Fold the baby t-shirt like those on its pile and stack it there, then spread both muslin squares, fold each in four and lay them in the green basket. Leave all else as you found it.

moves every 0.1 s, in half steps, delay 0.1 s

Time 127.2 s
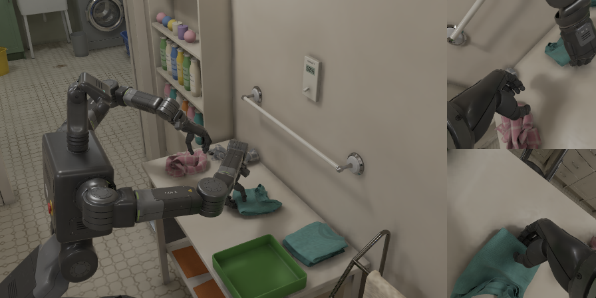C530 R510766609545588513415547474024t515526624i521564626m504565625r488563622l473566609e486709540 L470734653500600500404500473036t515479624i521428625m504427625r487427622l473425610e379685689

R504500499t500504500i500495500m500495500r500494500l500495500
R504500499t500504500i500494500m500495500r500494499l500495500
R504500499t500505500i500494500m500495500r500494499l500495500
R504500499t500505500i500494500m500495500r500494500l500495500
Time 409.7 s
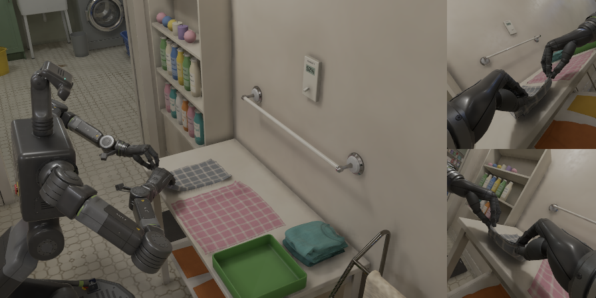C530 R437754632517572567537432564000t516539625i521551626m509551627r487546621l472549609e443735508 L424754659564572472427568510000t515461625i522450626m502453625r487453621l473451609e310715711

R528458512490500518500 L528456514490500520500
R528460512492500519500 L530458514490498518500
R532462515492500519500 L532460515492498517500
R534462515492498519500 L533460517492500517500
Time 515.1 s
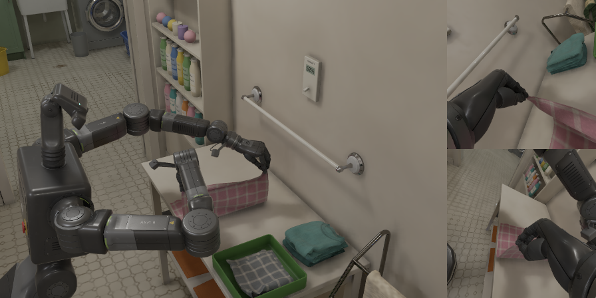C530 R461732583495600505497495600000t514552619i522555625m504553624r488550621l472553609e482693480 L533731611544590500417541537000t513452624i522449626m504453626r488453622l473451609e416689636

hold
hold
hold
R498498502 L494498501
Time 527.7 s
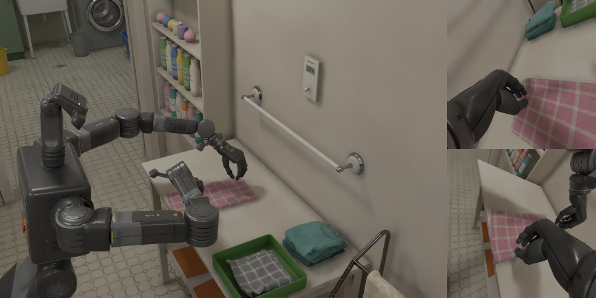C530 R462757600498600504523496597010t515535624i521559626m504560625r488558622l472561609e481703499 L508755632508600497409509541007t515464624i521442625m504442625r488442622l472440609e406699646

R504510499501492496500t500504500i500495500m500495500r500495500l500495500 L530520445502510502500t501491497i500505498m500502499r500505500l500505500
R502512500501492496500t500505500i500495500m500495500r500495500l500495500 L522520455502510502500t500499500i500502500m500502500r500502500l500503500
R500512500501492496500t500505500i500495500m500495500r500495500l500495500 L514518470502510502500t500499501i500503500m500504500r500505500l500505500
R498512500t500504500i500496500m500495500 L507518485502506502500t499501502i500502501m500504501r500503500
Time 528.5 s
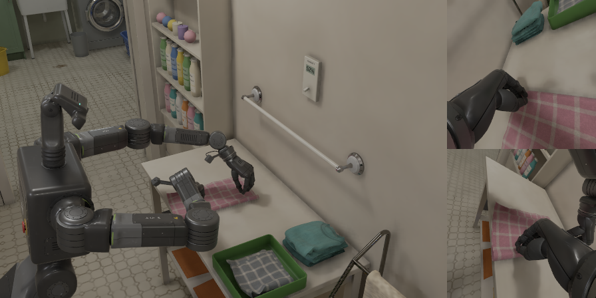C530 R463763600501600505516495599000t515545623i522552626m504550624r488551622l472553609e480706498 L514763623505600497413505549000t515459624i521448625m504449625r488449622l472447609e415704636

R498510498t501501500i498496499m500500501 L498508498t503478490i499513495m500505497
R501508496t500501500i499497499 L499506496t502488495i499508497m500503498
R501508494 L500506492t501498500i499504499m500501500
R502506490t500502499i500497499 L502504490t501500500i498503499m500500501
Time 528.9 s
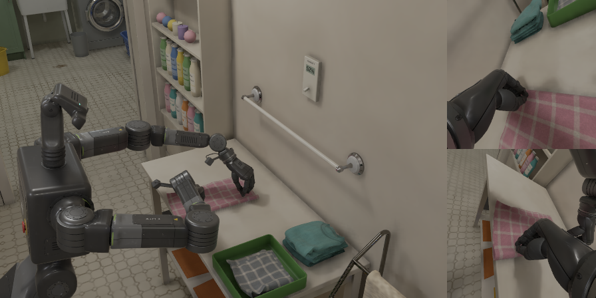C530 R463765600501600505516495599000t514543624i521552626m504551625r488551622l472553609e480707498 L514765622505600497413505549000t515455623i522449626m504450624r488449622l472447609e415705636

R502506488 L502504488t500499499i499503499
R504504489 L502504488m500501500
R504504489t502514494i499491496m500497498r500496500l500496500 L502504488t501492497i499506498m500502499r500504500l501504500
R504504489t503525488i498485493m500494496 L504504489t503480492i499512495m501505497
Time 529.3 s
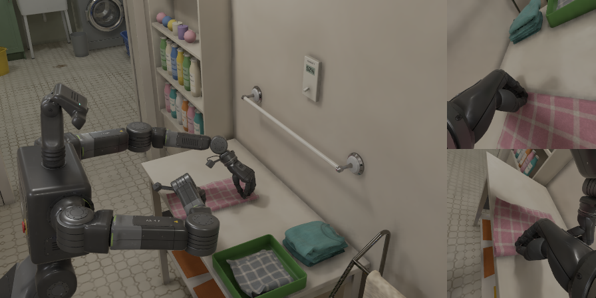C530 R464766598501600505516495599000t514543624i522552626m504550625r488551622l472553609e480708496 L515766620505600497413505549000t514458624i521449626m504450625r488449622l472448609e416706634

R503504486t504530486i497482492m500493496 L505504487t505470486i498517492m501507496
R502504488t505527486i497483492 L503504486t505471486m501507496
R502504488t505525487e502496490 L502502488
R502504490 L502504490t505475487i497517492
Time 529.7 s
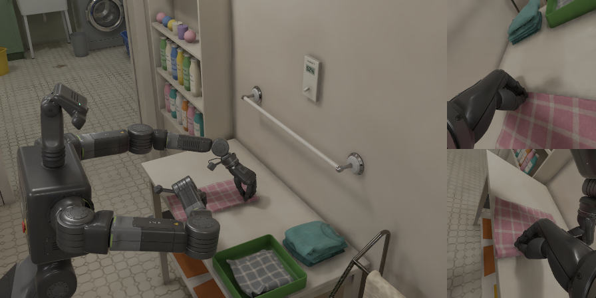C530 R465768596501600505516495599000t513549622i523550625m503550625r488547622l472549609e480708494 L516767618505600497413505549000t514453622i522449626m504450625r488453622l473451609e417707632

R504504493m502493496 L502504492
R501502494 L499502494
R501502494 L499500496
Ri497483492
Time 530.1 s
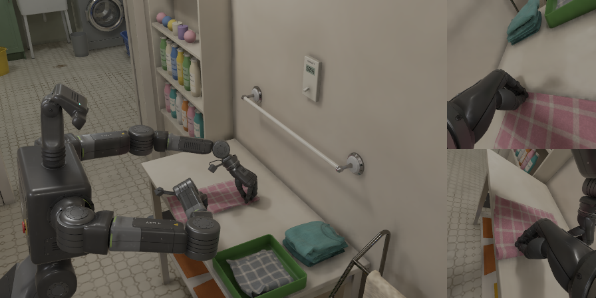C530 R466769594501600505516495599000t514550622i522551625m504551625r488547622l472549609e481708492 L517768616505600497413505549000t514452622i523449626m504450625r488453622l473451609e418708631

L498500498
hold
L496498497
R498500500
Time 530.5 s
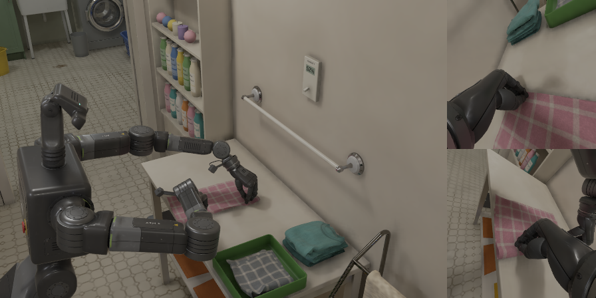C530 R466769594501600505516495599000t514550622i522550625m504551625r488547622l472549609e481708492 L517769616505600497413505549000t514452622i523449626m504450625r488453622l473451609e418708630

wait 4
L496500501
hold
hold
hold
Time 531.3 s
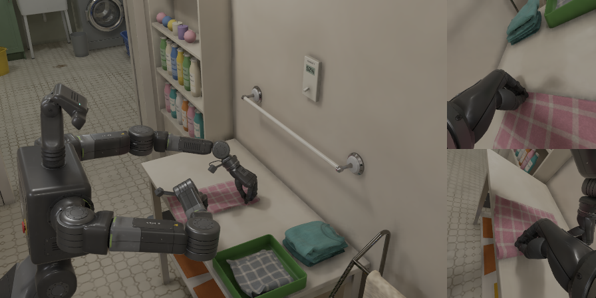C530 R466769594501600505516495599000t514550622i522550625m504551625r488547622l472549609e481708492 L517769616505600497413506548000t514452622i523449626m504450625r488453622l473451609e418708631

hold
hold
hold
R498502498 L496502499
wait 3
R496502497 L494502499e500496500
R493502496 L490502498
R491502494 L488504498
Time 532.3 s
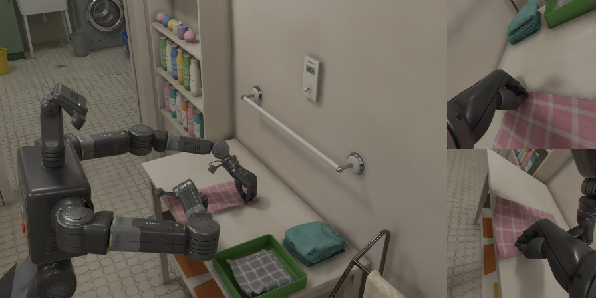C530 R466769594501600505516495599000t514550622i522550625m504551625r488547622l472549609e481708492 L516769616505600497413506548000t514452622i523449626m504450625r488453622l473451609e418708631

R491502494 L488504498
R489502494 L486504497
R488502491 L484504497
R486502491 L482504496
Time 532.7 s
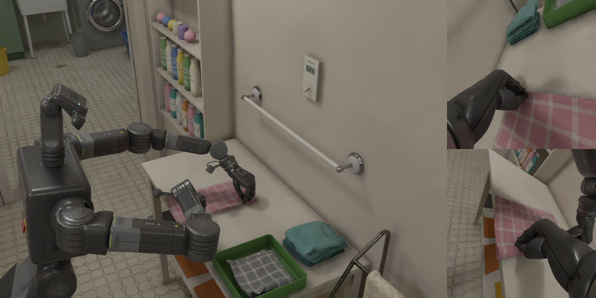C530 R464769593501600505516495599000t514550622i522550625m504551625r488547622l472549609e481709491 L515769616505600497413506548000t514452622i523449626m504450625r488453622l473451609e416707633

R486502491 L480504496
R484502489500498500500 L480504496
R486502489 L480504496
R489502492 L484504497
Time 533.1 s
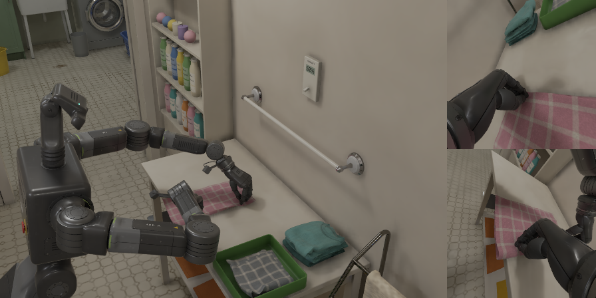C530 R462769591501600505515495599000t514550622i522550625m504551625r488547622l472549609e481709490 L512769615505600497413506548000t514452622i523449626m504450625r488453622l473451609e414706637

hold
hold
R498502500
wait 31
R498490498 L496490499
R497480495 L494478501
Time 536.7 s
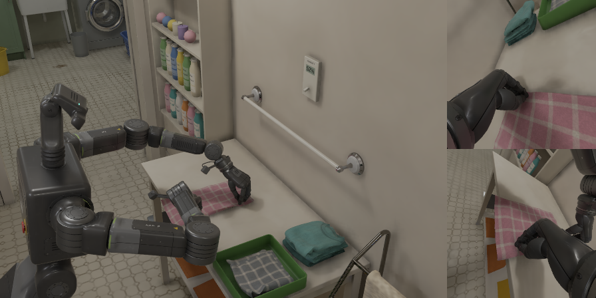C530 R461769591501600505515495599000t514550622i522550625m504551625r488547622l472549609e481709490 L510769615505600497413506548000t514452622i523449626m504450625r488453622l473451609e412706639

R497470495 L493468505
R495472493t505522488 L489464506
R494476489509502498500t504515493i497488495m500495498r500502500l500502500 L476466516497498493500t503484492i497512494m500505497r500498500l499497500e473480531
R493478484515506495500t502501499i498496498m500500499r500505500l500505500 L464466527495496487500t502497499i498505498m500500499r500495500l499495500e450482553
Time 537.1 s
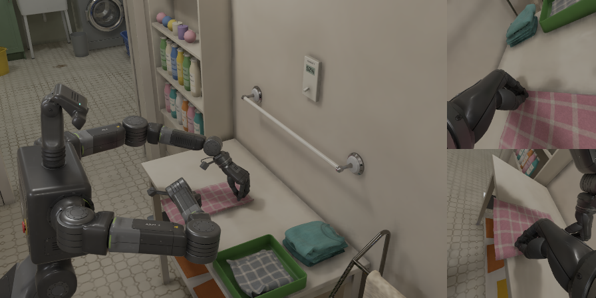C530 R460764590501600506515494599000t514550622i522550626m504551625r488547622l472549609e481707487 L509763616505600497413506549000t514452622i523449626m504450625r488453622l473451609e409702643

R490480481520506494500t502487502i499505499m500507500r500506499l500510500 L444464542493496484500t501511502i499494500m500493501r500490500l501493499e427486567
R490482480520506494500t501490502i500502500m500503501r500505500l500505500 L429466549493496484500t500508501i500497500m500496500r500495500l500495500e412492570
R488482477520504494500t501486502i501507500m500508501r500508500l500506500 L419464555493496484500t500512501i501493500m500492500r500492500l500492500e398494567
R484486476520504494500t500493501i500504501m500503501l500504500 L412470551491496484500t500505500i499497500m500498500r500498500l500496500e394500560
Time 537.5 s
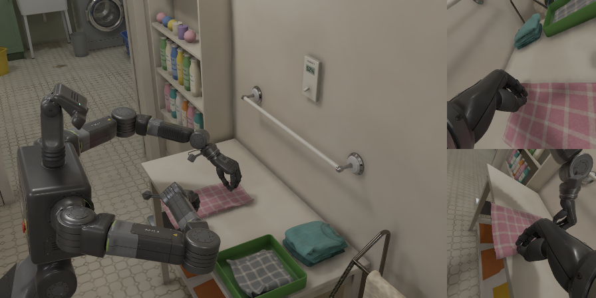C530 R459760587505598518519482597000t514541623i521554625m504555625r488553621l472557609e480710481 L499757624515599494413516546000t514459624i522445626m504445625r488445622l473445609e397699654

R484490478522504494500t500493500i500507500m500506500r500508500l500507500 L414478539491496484500t501507501i499494500m500495500r500494500l500493500
R484494480521506496500t500498500i500503500m500502500r500503500l500503500 L417486528493496484500t501503501i499497500m500498500r500497500l500496500
R483498484522506494500t501495500i500505499m500505499r500505500l500506500 L416494511492496482500t501505500i500495500m500494500r500494500l500494500
R480500486524506493500t501498501i500502500m500502500r500502500l500502500 L411500496490494478500t500502500i500498500m500498500r500498500l500498500
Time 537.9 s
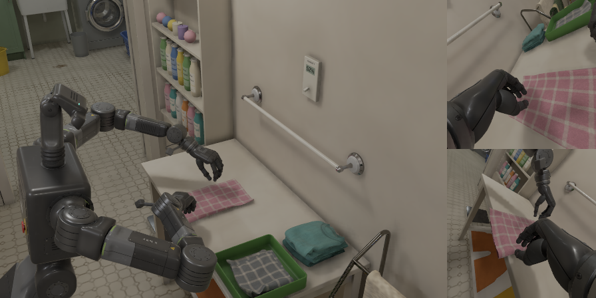C530 R456758583510594533521465591014t514533624i521561626m504561626r488561621l472563609e476720470 L480752633529595489414531541013t515467625i521439626m504440625r488439622l473437609e369700666

R478502487526506493500t501495501i500505500m500505500r500505500l500506500 L401504484491494476500t500505500i500495500m500494500r500495500l500495500
R479500485526506493500t500498500i500503500m500503500r500503500l500503500 L397502475490494478500t500502500i500498500m500498500r500498500l500498500e390498508
R482500488522506494500t500495500i500505500m500506500r500506500l500506500 L411504475492494482500t500506500i500494500m500494500r500494500l500494500e410494502
R486500491515504495500 L435502478493496486500m500496500e435496499
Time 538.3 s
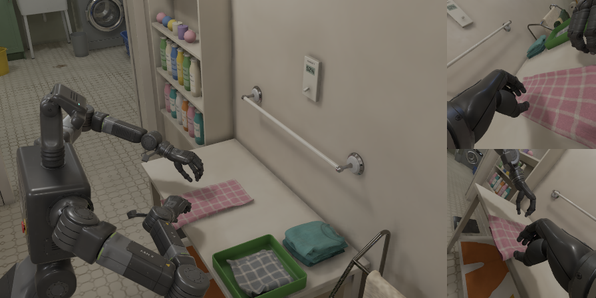C530 R453758581515587547523451584022t515528625i521565625m504565625r488566621l472568609e471729465 L463752630544589485418546535021t515471624i521435626m504435625r488434622l473433609e351701668

R491502492511504496500e482522486 L449504479494498489500e446510495
R491502492511504496500t500500499i499500500m501499500r500499500l500499500e482520486 L451504480494498491500t500501500i499500500m500501500r499500500l500500501e443524490
R489500494511502496500t500497500i500503500m501503500r500502500l500502500 L455500480494498491500t500503500i500497500m500497500r500497500l500497500e446530485
R491498494511502496500i500503500m500503500 L465500482496498491500e452532484
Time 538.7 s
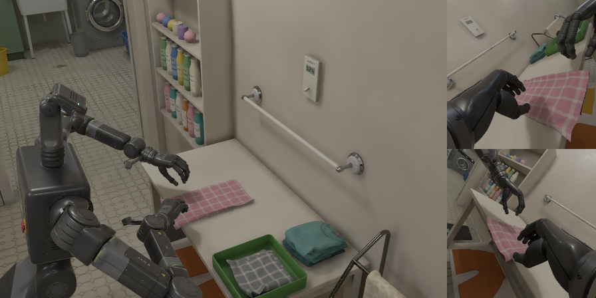C530 R450758580520581555524442578029t515525624i521569626m504569625r488570621l472572609e466734461 L451753627552583482423555531029t515475624i521431626m504431625r487430622l472428609e337702667

R493498494511502498500t500497500 L473500484498498491500i500498500e462532486
R493500494509502498500r500501500 L474502486497498493500e462530484
R495502495509502498500 L472504486495498493500e463526482
R495500495509502498500t500499500r500501500l501501500 L472504488496498491500t500501500e461526480
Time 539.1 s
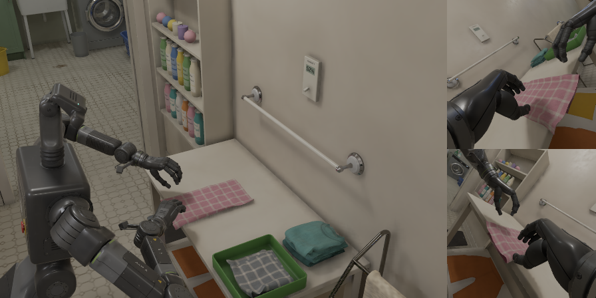C530 R449758579522577560524436573035t515522624i521572626m504572625r488572621l472574609e462739458 L444753623558579481426561528035t515478624i521428626m504428625r487427622l472426609e327710663

R495500495509502498500t500498500i500502500m500502500r500502500l501502500 L473502484498498491500t500502500i500498500m500498500r500498500l500498500
R493502496509502498500l500502500 L472506480496498491500
R491504496509502498500 L470510479496496491500m500499500r500499500
R491504496509502498500t500498500i500502500m500501500r500502500l500502500 L472510480496496489500t500502500i500498500m500499500r500499500l500499500
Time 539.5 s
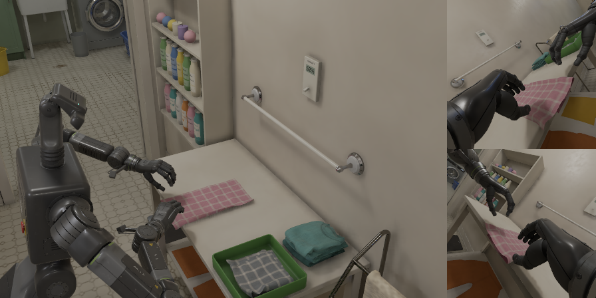C530 R448758579524573564523432569038t515521624i521573626m504574625r488574621l473575609e459742457 L439754621563575480429566526038t515479624i521427626m504426625r487426622l472424609e321714660

R491508496511504496500m500502500l500502500 L469516471495496487500t500502500m500498500r500498500l500498500
R487512495513504497500 L465524460493496484500
R489516496515504497500t501497500i500503500m500503500r500503500l500503500 L470528459493496484500t500503500i500497500m500497500r500497500l500497500
R490518498515504497500i500502500 L479530463493496482500
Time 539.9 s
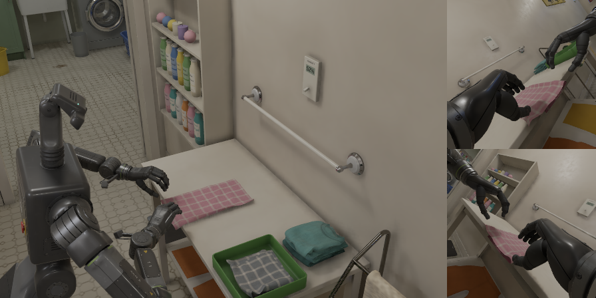C530 R445760578527567569523426563041t514519624i521575626m504575626r488575621l472577609e453747455 L433757615570568479435573521041t515481624i521425626m504425625r487424622l472422609e312723652

R494522501511502498500 L492532472
R498522502t500499500 L498532481
R500524502500500498500 L501532486500500500500
R500524502 L502532488
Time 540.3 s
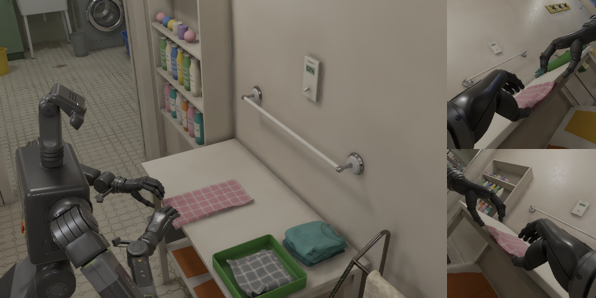C530 R444764578529562573523421557046t515517624i521577626m504578626r488578621l472580609e446752453 L430763609576561478441579517046t514483624i521422626m504422625r487422622l472420609e309731646

R500516502 L502522492
R500506500
hold
hold
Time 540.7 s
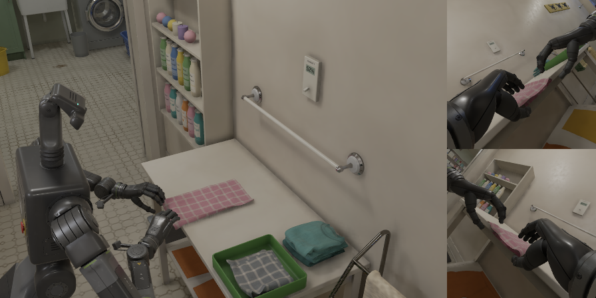C530 R444768579529561573523421557046t515516624i521577626m504578626r488578621l472580609e445754453 L430768608576561478441579517046t514483624i521422626m504422625r487422622l472420609e310734645

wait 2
R504500501 L504498499
hold
R504498501 L504500501
L502500500
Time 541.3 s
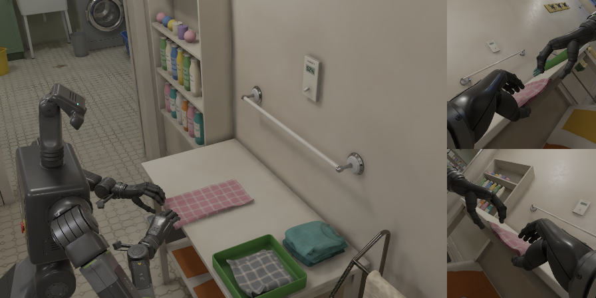C530 R444768579530562573523421557046t515516624i521577626m504578626r488578621l472580609e445754453 L431768608576562478441579517046t514483624i521422626m504422625r487422622l472420609e310735645

hold
hold
R506506509t500497500i500503500m500503500r500503500l500503500
R512512519m500502500r500502500l500502500
R519514526t500495500i500505500m500504500r500504500l500504500e509506524
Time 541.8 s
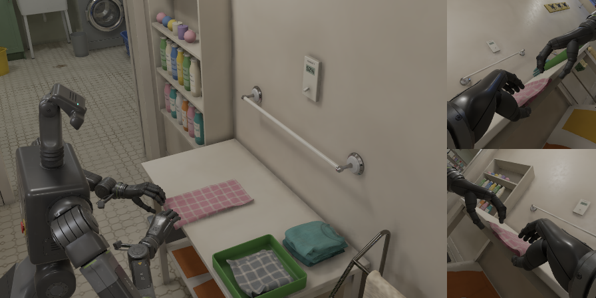C530 R445769580530562573523421557049t515515624i521578626m504579626r488579621l472582610e445755455 L431768608576562478441579517046t514483624i521422626m504422625r487422622l472420609e310735645

R523514525t500497500e511504525
R528510520e512500521
R529504516
R528500514
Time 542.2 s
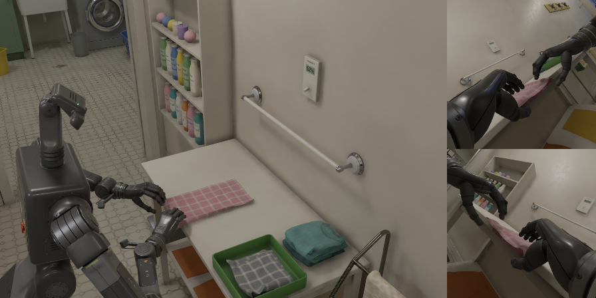C530 R449771585530562573523421557056t515512624i521582626m504582626r488582621l472585609e447755459 L431768608576562478441579517046t514483624i521422626m504422625r487422622l472420609e310735645

R524498511t500503500i500498500m500497500r500497500l500498500
R517494506t500505500m500499500l500497500
R508490500t500510499i499495499m500497499r500495500l500494500
R503490496t500504500i500496500m500495500l500497500
